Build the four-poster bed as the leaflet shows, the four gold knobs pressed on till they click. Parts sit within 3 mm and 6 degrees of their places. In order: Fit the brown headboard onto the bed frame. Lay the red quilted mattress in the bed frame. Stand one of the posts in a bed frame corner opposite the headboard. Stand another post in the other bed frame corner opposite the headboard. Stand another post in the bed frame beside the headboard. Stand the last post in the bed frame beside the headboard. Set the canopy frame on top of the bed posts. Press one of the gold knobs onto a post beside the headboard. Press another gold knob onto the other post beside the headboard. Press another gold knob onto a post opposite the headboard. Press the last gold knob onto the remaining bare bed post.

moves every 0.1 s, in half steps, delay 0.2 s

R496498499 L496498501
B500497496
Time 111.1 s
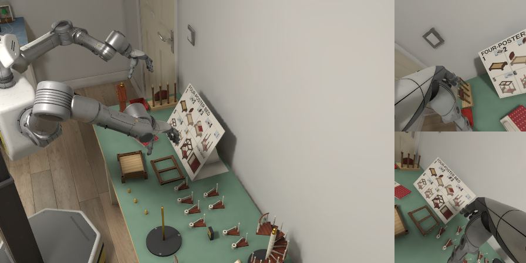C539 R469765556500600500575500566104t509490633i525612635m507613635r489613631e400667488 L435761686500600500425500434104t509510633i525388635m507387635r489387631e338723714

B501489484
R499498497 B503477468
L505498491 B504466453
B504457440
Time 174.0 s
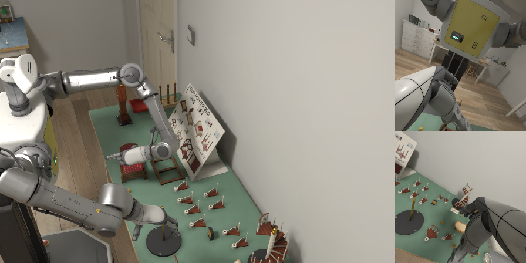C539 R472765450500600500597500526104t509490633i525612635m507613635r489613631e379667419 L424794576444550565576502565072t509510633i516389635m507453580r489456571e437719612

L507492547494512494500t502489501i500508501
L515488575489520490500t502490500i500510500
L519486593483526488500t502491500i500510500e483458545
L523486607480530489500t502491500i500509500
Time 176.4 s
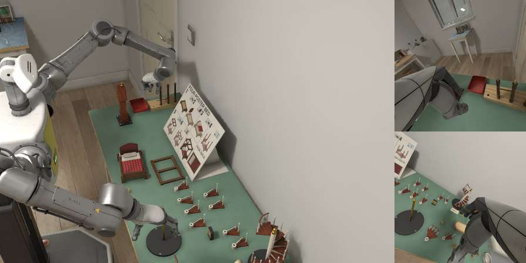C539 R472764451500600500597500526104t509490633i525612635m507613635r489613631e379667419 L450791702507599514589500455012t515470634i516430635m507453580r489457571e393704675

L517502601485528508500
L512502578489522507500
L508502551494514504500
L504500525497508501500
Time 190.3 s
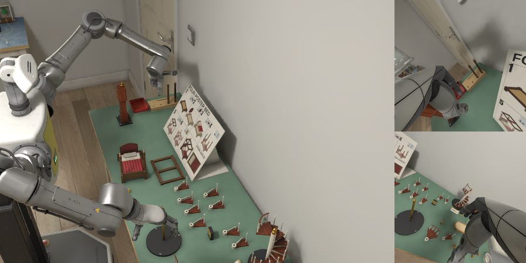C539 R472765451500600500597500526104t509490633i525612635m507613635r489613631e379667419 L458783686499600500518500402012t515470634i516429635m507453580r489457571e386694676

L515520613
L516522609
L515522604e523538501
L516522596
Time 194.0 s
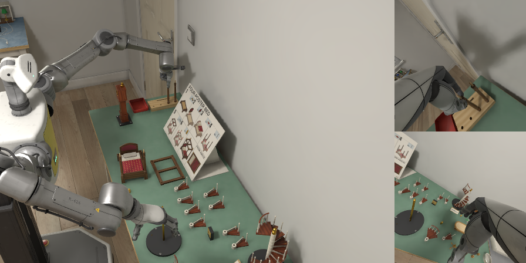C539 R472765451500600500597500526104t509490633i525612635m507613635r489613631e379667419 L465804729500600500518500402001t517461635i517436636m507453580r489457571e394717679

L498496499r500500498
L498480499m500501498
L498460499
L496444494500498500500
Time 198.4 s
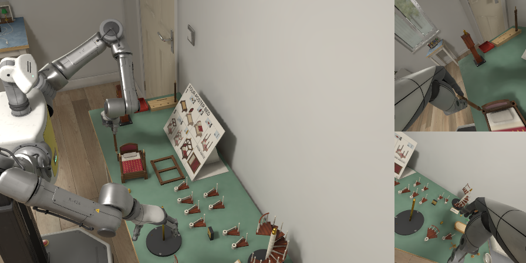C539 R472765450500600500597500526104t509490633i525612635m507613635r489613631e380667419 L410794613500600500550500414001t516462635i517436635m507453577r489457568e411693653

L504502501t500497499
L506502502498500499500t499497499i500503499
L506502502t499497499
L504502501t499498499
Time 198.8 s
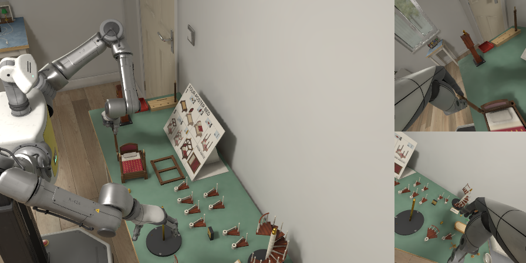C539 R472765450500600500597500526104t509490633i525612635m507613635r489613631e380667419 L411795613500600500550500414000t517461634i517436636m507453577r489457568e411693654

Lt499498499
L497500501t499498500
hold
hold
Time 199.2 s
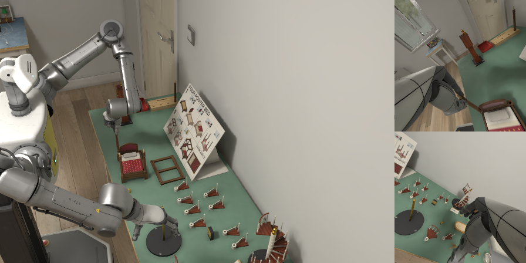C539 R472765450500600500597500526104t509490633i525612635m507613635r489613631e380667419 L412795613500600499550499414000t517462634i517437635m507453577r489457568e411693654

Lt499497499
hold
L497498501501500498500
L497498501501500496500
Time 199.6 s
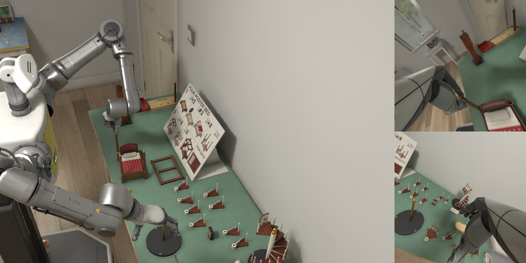C539 R472765450500600500597500526104t509490633i525612635m507613635r489613631e380667419 L412795613500600499550499414000t517461635i517437635m507453577r489457568e411693654

L496498501501500496500
L496500501
hold
hold
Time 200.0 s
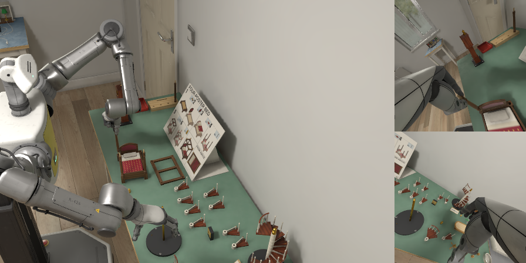C539 R472765450500600500597500526104t509490633i525612635m507613635r489613631e380667419 L411795613502600500550499414000t517461634i517437635m507453577r489457568e412693653

hold
L499502504499500502500
L499502504499500504500
L499502502
L497502501
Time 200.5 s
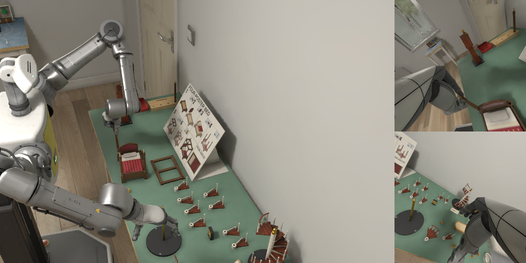C539 R472765450500600500597500526104t509490633i525612635m507613635r489613631e380667419 L412796614501600500550499414000t517461634i517437635m507453577r489457568e412693654

L497506501
L497508501
L497508501
L497508501498500499500
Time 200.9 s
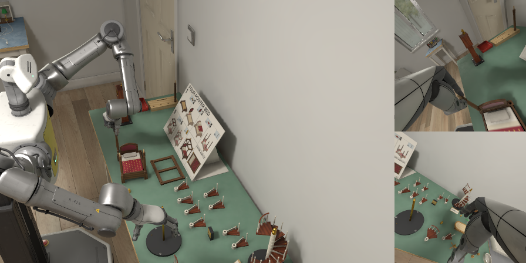C539 R472765450500600500597500526104t509490633i525612635m507613635r489613631e380667419 L412797614500600500550499414000t517461634i517437635m507453577r489457568e412694654

hold
L497502501
hold
hold
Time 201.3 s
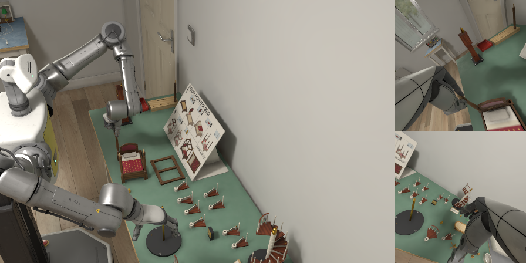C539 R472765450500600500597500526104t509490633i525612635m507613635r489613631e380667419 L412798614500600499550499414000t517461634i517437635m507453577r489457568e412695654

hold
L497506501
L497512501
L497514501
L497512501t499498500i500501500
L497508501t500499500
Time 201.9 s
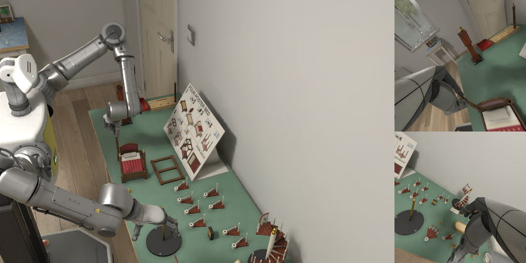C539 R472765450500600500597500526104t509490633i525612635m507613635r489613631e380667419 L412800614500600499550499414000t517461634i517437635m507453577r489457568e413697653

Lt500501500i500499500
hold
Lt500501500i500499500
Lt500501500i500499500
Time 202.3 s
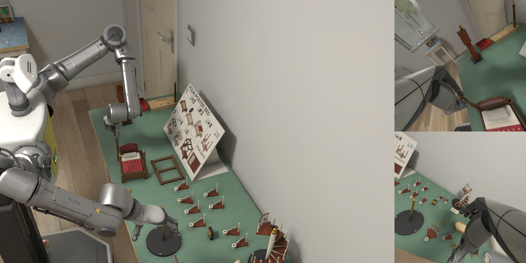C539 R472765450500600500597500526104t509490633i525612635m507613635r489613631e380667419 L412801613500600499550499414001t516462635i517436635m507453577r489457568e414698653

Lt499503500i499497500
Lt499507500i499493500m500500501r500500501
Li499494500m500500502r500500502
hold
Lr500500502
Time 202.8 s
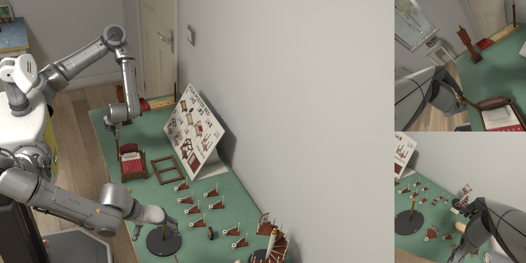C539 R472765450500600500597500526104t509490633i525612635m507613635r489613631e380667419 L412801614500600499550499414010t515468635i516430635m507453578r489457569e414698653

Lm500500501
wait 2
L497476501
L499450504e475460504
L501428509500504500500
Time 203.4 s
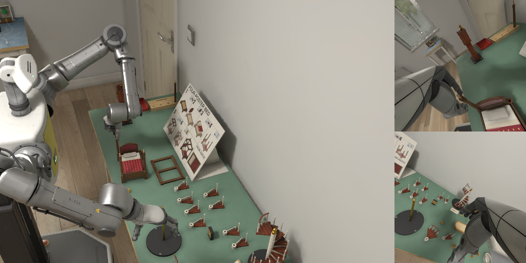C539 R472765450500600500597500526104t509490633i525612635m507613635r489613631e380667419 L412800614500600499550499414012t515470635i516429635m507453580r489457571e413697654

L506420519500508500500
L519428544500510500500
L533444570500512500500
L543464591502516501500
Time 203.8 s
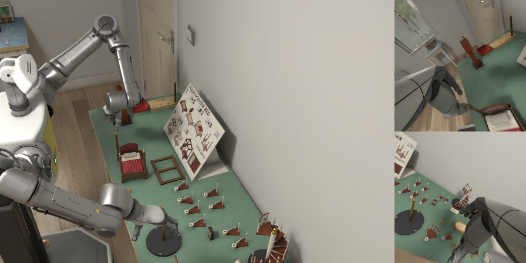C539 R472765450500600500597500526104t509490633i525612635m507613635r489613631e379667419 L414785618500600499546499411012t515470635i516429635m507453580r489457571e402686659

L550478601502518501500e438496546
L551490606503516499500e443500542
L551496606503516499500e449506538
L551500606503516499500e457512534
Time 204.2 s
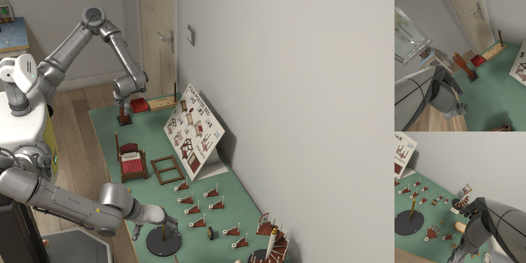C539 R472765451500600500597500526104t509490633i525612635m507613635r489613631e380667419 L424779638499600498536499407012t515470635i516429635m507453580r489457571e388684669

L551504606503518499500e465516528
L553508607503518499500e471516524
L553510607503516499500e478518520
L553510607501516496500e483518518
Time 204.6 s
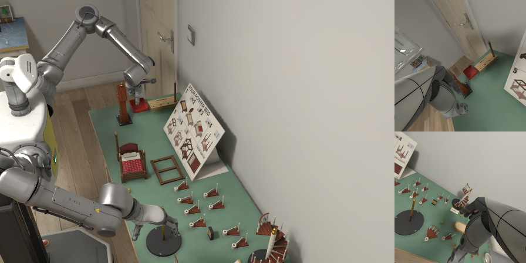C539 R472765451500600500597500526104t509490633i525612635m507613635r489613631e380667419 L435780659499600499525499403012t515470635i516429635m507453580r489457571e380687675

L553510607501518496500
L551512604503518497500
L551512604503516497500
L553514605503516499500
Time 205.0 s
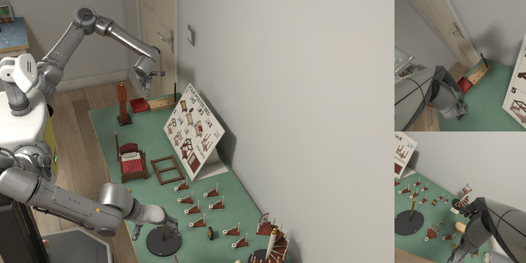C539 R472765451500600500597500526104t509490633i525612635m507613635r489613631e380667419 L446782681499600499513499401012t515470635i516429635m507453580r489457571e377691679

L553514605503518499500
L553516605501518496500
L554516603501518496500
L552518602503516497500
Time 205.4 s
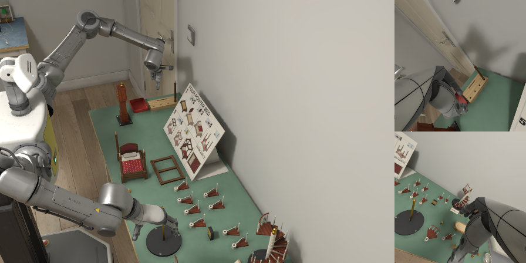C539 R472765451500600500597500526104t509490633i525612635m507613635r489613631e380667419 L458785702499600499501499400012t515470635i516429635m507453580r489457571e379697681

L555520599503516497500
L552522596503516497500
L548522588503516497500
L536518567503512497500
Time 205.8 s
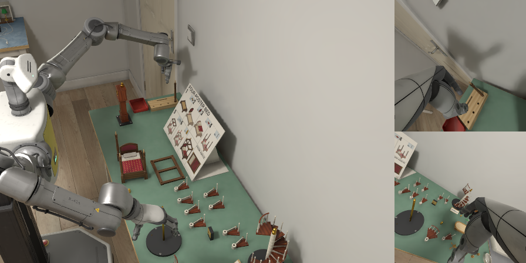C539 R472765451500600500597500526104t509490633i525612635m507613635r489613631e380667419 L470790726499600499488499401012t515470635i516429635m507453580r489457571e386707681

L525512544501508496500
L511504523
hold
L500500500
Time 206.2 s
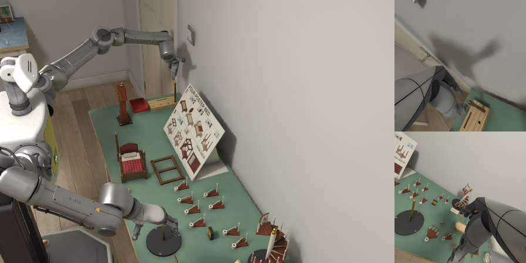C539 R472765451500600500597500526104t509490633i525612635m507613635r489613631e379667419 L475792734499600499483499401012t515470635i516429635m507453580r489457571e392715680

hold
hold
L498498499
hold
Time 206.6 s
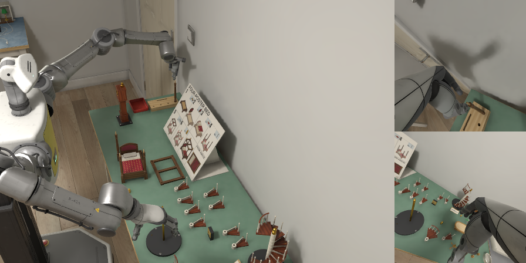C539 R472765451500600500597500526104t509490633i525612635m507613635r489613631e379667419 L475792734500600500483500401012t515470635i516429635m507453580r489457571e392716680

hold
L497496497
L497496497
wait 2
L496514499
L495532496502500501500
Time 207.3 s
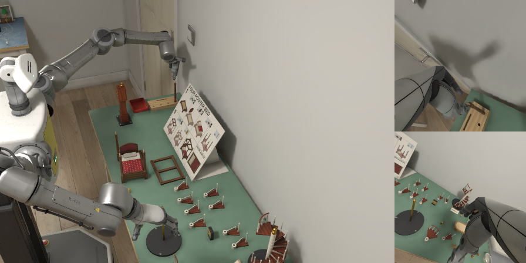C539 R472765451500600500597500526104t509490633i525612635m507613635r489613631e380667419 L475792734500600500483500401012t515470635i516429635m507453580r489457571e392715680

L495542496
L497542497
L498534499
L498524499
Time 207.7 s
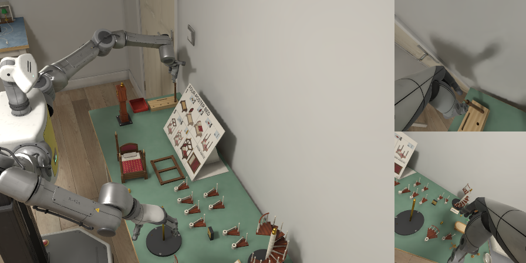C539 R472765451500600500597500526104t509490633i525612635m507613635r489613631e380667419 L474799734500600501483501401012t515470635i516429635m507453580r489457571e393719680

L498512499
hold
hold
hold
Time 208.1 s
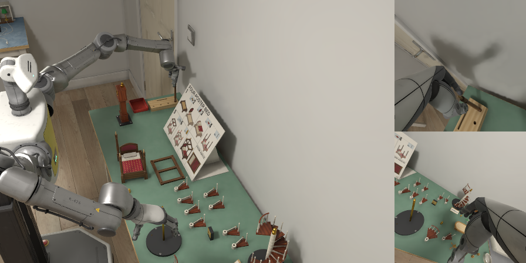C539 R472765451500600500597500526104t509490633i525612635m507613635r489613631e379667419 L475804734500600501483500401012t515470635i516429635m507453580r489457571e394721679

Lt501495500i500503500
Lt501494500i500505500
Lt501494500
Lt501494500i501505500
Lt501495500i501505500
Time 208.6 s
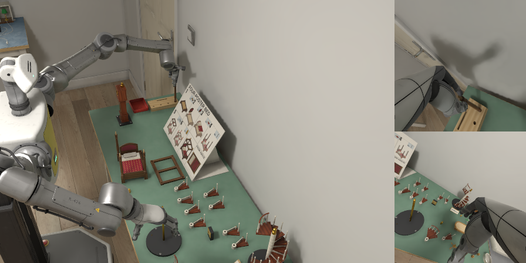C539 R472765451500600500597500526104t509490633i525612635m507613635r489613631e380667419 L475804734500600501483500401004t516464635i517434636m507453580r489457571e394721679

Lt501495500i501505500
Lt500498499i500501499
Lt500497499i500502499m500500499r500500499
L496488499m500500498r500500498
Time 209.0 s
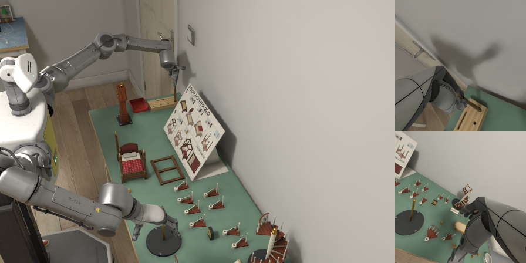C539 R472765451500600500597500526104t509490633i525612635m507613635r489613631e380667419 L475803734500600501483501401000t517461635i517436636m507453580r489457571e394721679

L498470499
L497452497m500500498e497474497
L497442490500498500500e496466494
L492434474500496500500e491456497
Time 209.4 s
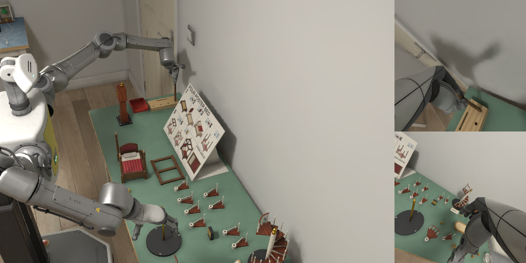C539 R472765451500600500597500526104t509490633i525612635m507613635r489613631e379667419 L474798734500600501483501401000t517461635i517436636m507453578r489457569e393718680

L484430452500494500500e480442497
L477434431499494502500
L470442414499492502500
L469454405499492502500
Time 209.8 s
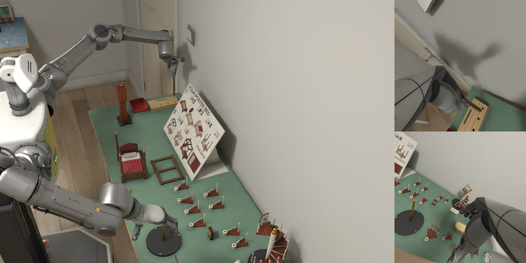C539 R472765451500600500597500526104t509490633i525612635m507613635r489613631e379667419 L472785725500600501487501401000t517461635i517436636m507453578r489457569e388706679

L468462401497490501500
L467470398497490501500
L466478395499492502500
L465484393499492502500
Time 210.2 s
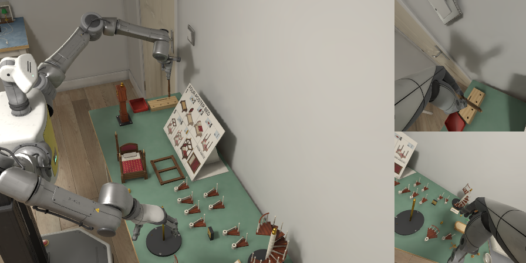C539 R472765451500600500597500526104t509490633i525612635m507613635r489613631e380667419 L466777705501600501493501400000t517461635i517436636m507453578r489457569e381695679

L465490393497492501500
L464496395497492501500e513476481
L464502395499492504500
L462504394499490504500
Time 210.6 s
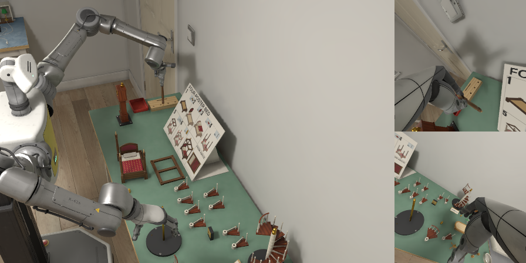C539 R472765451500600500597500526104t509490633i525612635m507613635r489613631e380667419 L459775683501600501499501400000t517461635i517436636m507453578r489457569e380690676

L464508395497490501500
L464512395497492501500
L462516394499492502500
L461518396499492502500e551494462
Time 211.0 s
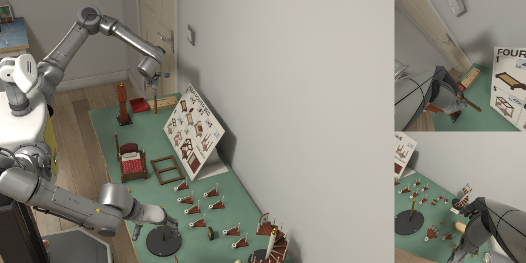C539 R472765451500600500597500526104t509490633i525612635m507613635r489613631e380667419 L451777659500600501506501400000t517461635i517436636m507453578r489457569e385686672

L463522397497492501500e554494459
L463526397497492501500
L463532399499492502500
L466542406499492502500
